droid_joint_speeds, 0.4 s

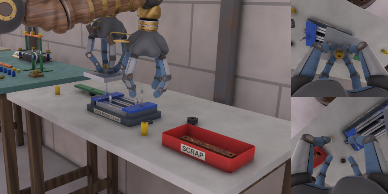R joints 22 -1 -16 103 5 -102 -16, 525 -266 138, 1 9 -100, 98 18 3, 94, tips 0 -51 179, 50 0 179, 0 62 179, -50 0 179. L joints 3 17 -44 89 12 -102 18, 555 -49 165, 0 1 -100, -91 42 1, 34, tips 0 27 178, 27 0 178, 0 -27 178, -27 0 178. Torso joints 645. Camera -178 -999 392, 67 69 -27, 72 -69 2

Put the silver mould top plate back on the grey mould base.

[0.02, -0.11, 0.08, -0.16, -0.18, 0.26, -0.44, 0.72, 0.000, 0.042, 0.000, -0.036, 0.000, 0.000, 0.000, -0.040, 0.000, 0.038, 0.000, 0.000, -0.32, 0.25, 0.02, -0.54, 0.15, 0.34, 0.19, 0.90, 0.000, 0.000, 0.000, 0.000, 0.000, 0.000, 0.000, 0.000, 0.000, 0.000, 0.000, 0.000, 0.000]
